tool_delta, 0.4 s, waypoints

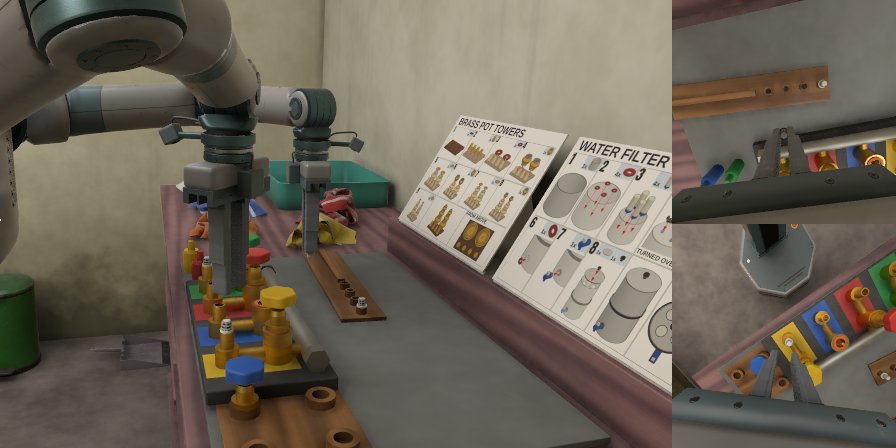R -134 289 789, 0 100 0, 44 0 90, 24. L -38 334 1132, 1 100 0, 24 0 -97, 12. Base. Camera 1277, 1 25 97, 100 -4 0

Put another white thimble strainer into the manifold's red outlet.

R459464519500501395545 L410542444500499500496 B500500500
